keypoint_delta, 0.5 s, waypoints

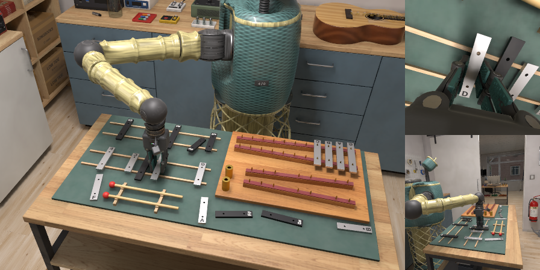R -151 942 1044, 0 100 0, -98 0 19, 23. Base. Camera 977, 0 61 79, 100 -1 0

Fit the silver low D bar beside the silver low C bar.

R511449501490500501509500497 B500500500
